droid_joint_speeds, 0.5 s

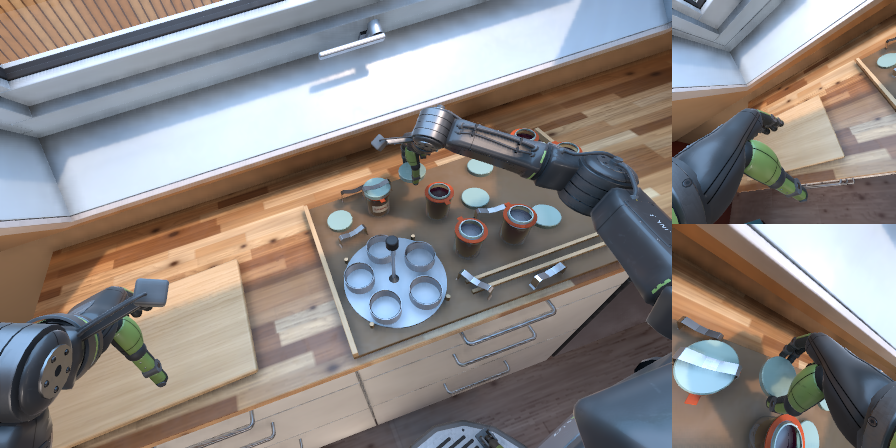R joints 78 36 -65 76 43 -87 61, 650 -272 108, 0 0 -100, 88 -47 0, 61, tips 15 8 124, 24 84 125, 6 84 125, -10 41 58, -21 40 53. L joints 106 67 -66 104 83 -96 35, 463 338 306, 0 0 -100, -100 0 0, 96, tips 15 12 123, 21 -106 124, 4 -106 125, -13 -107 122, -28 -104 102. Torso joints 435. Base. Camera 149 156 720, 60 -23 -77, -53 -84 -16

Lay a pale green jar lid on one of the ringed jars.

[-0.08, 0.53, 0.10, 0.71, 0.31, 0.02, -0.21, 0.52, 0.000, 0.000, 0.000, 0.000, 0.000, 0.000, 0.000, 0.000, 0.000, -0.001, 0.004, -0.005, -0.001, 0.002, -0.004, -0.01, 0.00, 0.00, -0.01, 0.00, 0.01, 0.00, 0.00, 0.000, 0.000, 0.000, 0.000, 0.000, 0.000, 0.000, 0.000, 0.000, 0.000, 0.000, 0.000, 0.000, 0.000, 0.000, 0.002, 0.000, 0.000, 0.000]
